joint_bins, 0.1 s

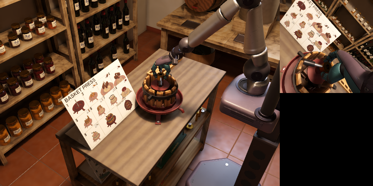R joints -20 19 -4 122 -7 2 8, 487 142 224, 0 -2 -100, 96 28 0, 34, tips 15 26 124, 24 73 125, 6 75 125, -10 43 56, -22 41 51. Torso joints 817. Base. Camera -136 1162 1119, 46 -61 -65, -80 -60 0

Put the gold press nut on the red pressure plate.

128 128 128 128 128 128 128 102 128 128 128 128 128 128 128 128 128 128 128 128 128 128 128 128 128 128 128
